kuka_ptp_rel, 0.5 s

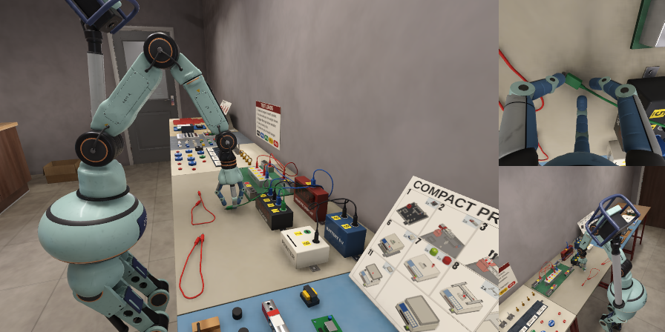R joints 7 26 121 -4 22 29, 414 -61 31, 7 -5 -100, 84 -54 8, 38, tips 0 -37 147, 19 11 147, -18 11 146. Torso joints 287. Base. Camera 236 -956 499, 25 91 -33, 96 -27 -1

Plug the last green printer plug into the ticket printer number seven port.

PTP_REL {A1 -0.06, A2 1.51, A3 0.04, A4 -0.49, A5 -1.74, A6 0.81}
